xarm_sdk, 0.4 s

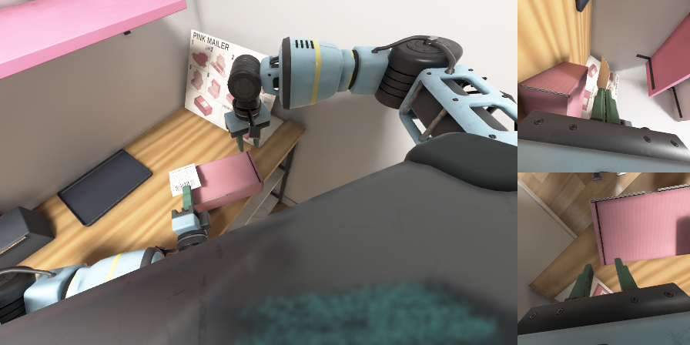R 506 -141 929, 1 2 -100, -6 100 2, 40. L 426 65 916, 100 -10 -3, 3 0 100, 0. Base. Camera 149 -27 1355, 50 -21 -84, -38 -92 0
right.set_servo_cartesian([506.2, -141.4, 929.0, 179.0, 0.4, -176.5])
right.set_gripper_position(306)
left.set_servo_cartesian([426.3, 64.8, 916.2, 91.5, 0.4, 84.5])
left.set_gripper_position(0)
base.move(0.0, 0.0, 0.0)

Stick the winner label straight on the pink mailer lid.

right.set_servo_cartesian([506.6, -138.6, 928.7, 179.9, 0.1, -181.7])
left.set_servo_cartesian([425.0, -36.0, 908.5, 91.7, 0.8, 80.6])
left.set_gripper_position(1)
base.move(0.0, 0.1, 0.0)
